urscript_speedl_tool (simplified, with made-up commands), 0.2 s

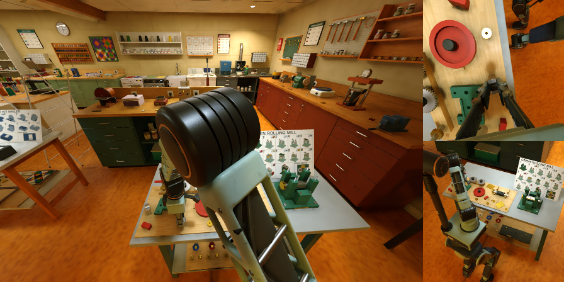R -134 625 340, -1 100 0, 14 0 -99, 20. Base. Camera 679, 0 54 84, 100 0 0

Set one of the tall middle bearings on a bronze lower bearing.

speedl(in_tool([0.000, 0.000, 0.000, 0.00, 0.00, 0.00]), a=5)
rq_move(235)
set_base([0.000, 0.000, 0.00])
